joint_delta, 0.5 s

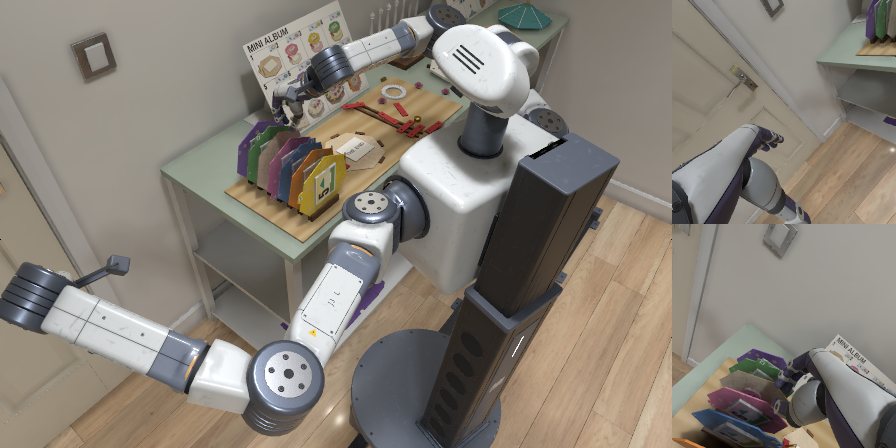R joints 107 5 -87 100 65 -85 82, 498 133 229, 10 2 -100, 96 25 10, 13, tips 15 33 125, 24 61 125, 7 61 126, -10 40 66, -21 39 59. L joints 84 124 -68 86 114 -77 -37, 229 703 223, 0 0 -100, -100 0 0, 96, tips 15 12 123, 21 -106 124, 4 -106 125, -13 -107 122, -28 -104 102. Torso joints 577. Base. Camera -374 631 925, 55 -41 -72, -58 -81 1

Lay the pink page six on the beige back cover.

R474501479520468509524501t500500500i500500500m500500500r500500500l500500500 B500500500
